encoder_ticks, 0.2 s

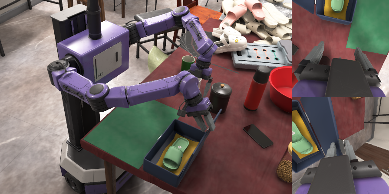R joints 97 13 102 56 -86 -91 -27, 731 -67 263, 57 7 -82, 81 10 58, 30. L joints 120 45 67 92 -32 -89 -16, 545 166 212, 4 -30 -95, -99 -12 0, 94. Torso joints 593. Base. Camera 1013 -896 1114, -44 62 -65, 79 61 4
3151,2196,3205,2685,1073,1015,1744,30,3414,2561,2807,3095,1688,1031,1868,94,593,0,0,2048

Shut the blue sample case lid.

3136,2277,3204,2852,1071,979,1839,25,3413,2558,2807,3090,1691,1028,1867,94,592,0,0,2048
